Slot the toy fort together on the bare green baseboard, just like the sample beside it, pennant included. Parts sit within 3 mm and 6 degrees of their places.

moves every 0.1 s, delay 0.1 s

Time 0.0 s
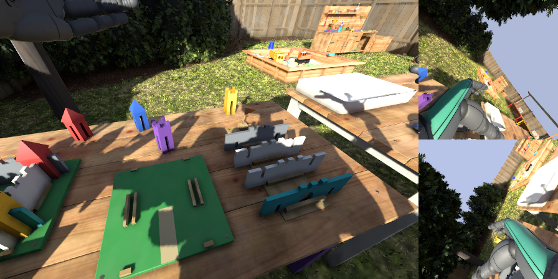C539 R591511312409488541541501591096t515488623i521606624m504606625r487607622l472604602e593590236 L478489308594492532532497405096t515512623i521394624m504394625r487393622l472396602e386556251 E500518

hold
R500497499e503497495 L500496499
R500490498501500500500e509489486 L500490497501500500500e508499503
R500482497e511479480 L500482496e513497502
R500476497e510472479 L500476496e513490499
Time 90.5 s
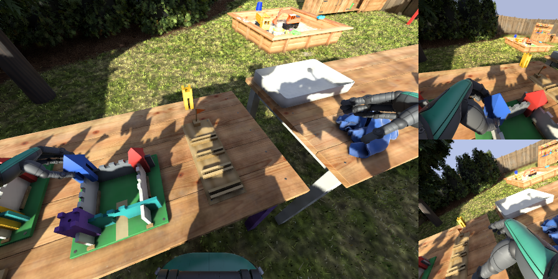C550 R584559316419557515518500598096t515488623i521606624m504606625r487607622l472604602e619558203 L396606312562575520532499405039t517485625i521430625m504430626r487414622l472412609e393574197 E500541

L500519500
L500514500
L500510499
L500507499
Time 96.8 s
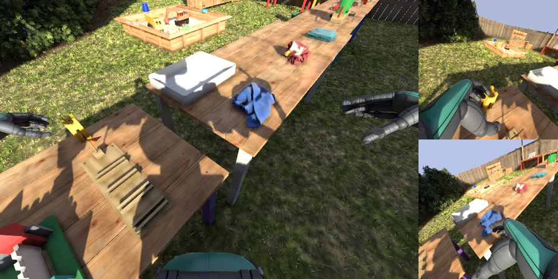C550 R584559316420557515518500598096t515488623i521606624m504606625r487607622l472604602e619558203 L360596348560565547563499422062t515492624i521415625m504415625r487414622l472412609e380566228 E500541

L473515534503489497500
L483517522502492499500
L492515511501496500500
L497511504
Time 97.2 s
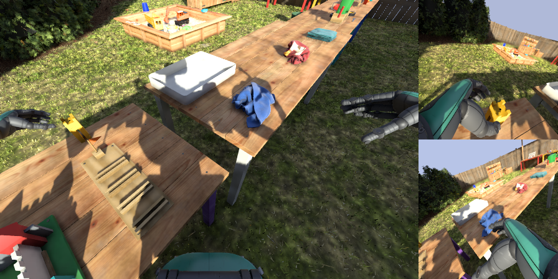C550 R584559316420557515518500598096t515488623i521606624m504606625r487607622l472604602e619558203 L353603358556562555570499429062t515492624i521415625m504415625r487414622l472412609e384568240 E500541

L499505502500499500500
hold
L500501500
hold
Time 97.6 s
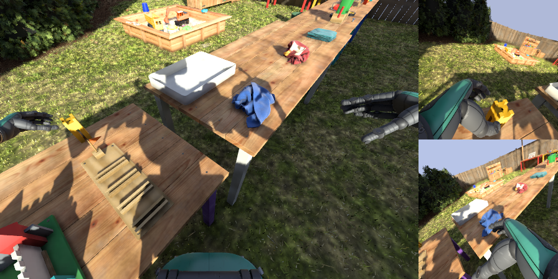C550 R584559316419557515518500598096t515488623i521606624m504606625r487607622l472604602e619558203 L353604359556562555571499429062t515492624i521415625m504415625r487414622l472412609e384569241 E500541

hold
hold
L506506504
L512512509
L515516513500499500500
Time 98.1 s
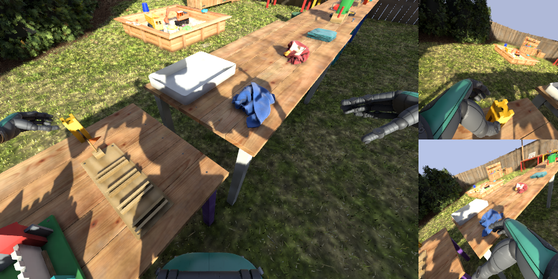C550 R584559316419557515518500598096t515488623i521606624m504606625r487607622l472604602e619558203 L354606360556562555571499429062t515492624i521415625m504415625r487414622l472412609e385570243 E500541

L514517515
L512513513
L509510509
L505505504
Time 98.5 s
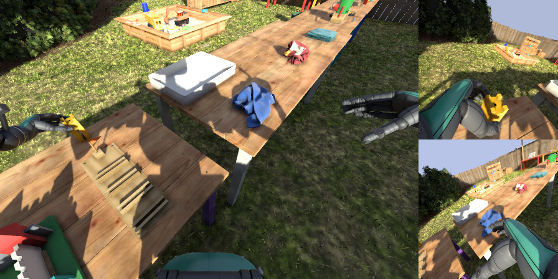C550 R584559316419557515518500598096t515488623i521606624m504606625r487607622l472604602e619558203 L360613365556562556571499430062t515492624i521415625m504415625r487414622l472412609e389573247 E500541

hold
hold
hold
hold
Lt502485500i500509500m500508500
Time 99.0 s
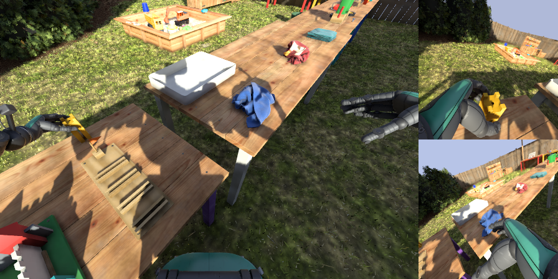C550 R584559316419557515518500598096t515488623i521606624m504606625r487607622l472604602e619558203 L361613366556562556571499430062t515492624i521415625m504415625r487414622l472412609e389573247 E500541

hold
Lt501487500i500509500m500508500
Li500508500m500508500
Lt500495500m500507500
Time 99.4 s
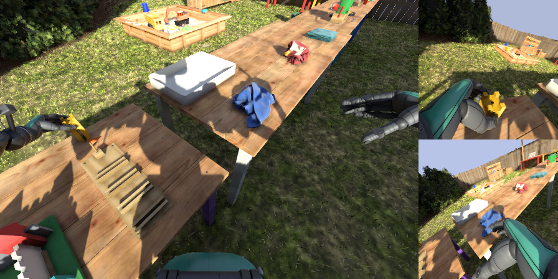C550 R584559316419557515518500598096t515488623i521606624m504606625r487607622l472604602e619558203 L361613366556562556571499430041t517480625i521424625m504423625r487414622l472412609e389573247 E500541

Lt501491499i500507500m500507500
L500500500i500507500m500508500
Li500507500m501508499
Lt500490499i500509499m501510498
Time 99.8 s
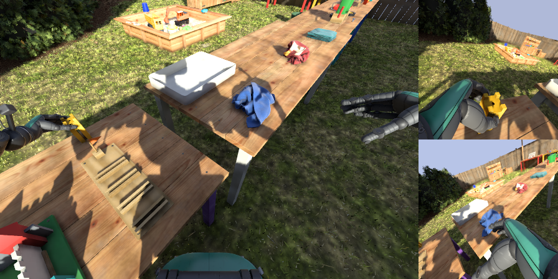C550 R584559316419557515518500598096t515488623i521606624m504606625r487607622l472604602e619558203 L361613366555562556571499430040t518481625i521426626m504427627r487414622l472412609e389573247 E500541

Li500510498m501511497
hold
hold
L500491500
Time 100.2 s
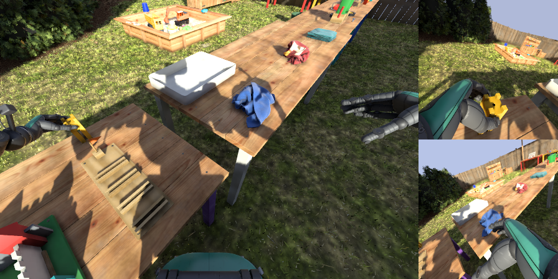C550 R584559316419557515518500598096t515488623i521606624m504606625r487607622l472604602e619558203 L361613366555562556571499430039t518484626i522429626m505430626r487414622l472412609e389573247 E500541

L500481500
L500468500
L501460499e485482491
L501453499
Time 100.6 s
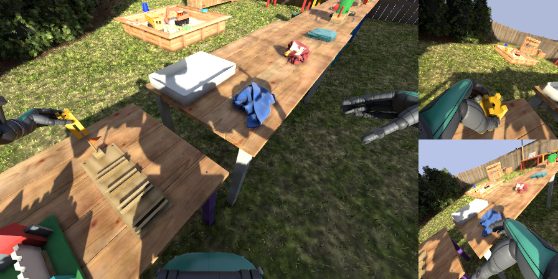C550 R584559316419557515518500598096t515488623i521606624m504606625r487607622l472604602e619558203 L360602366555562556572499430039t518484626i522429626m505430626r487414622l472412609e385568244 E500541

L502451500500501500500
L502450500
L501449500
L500449499
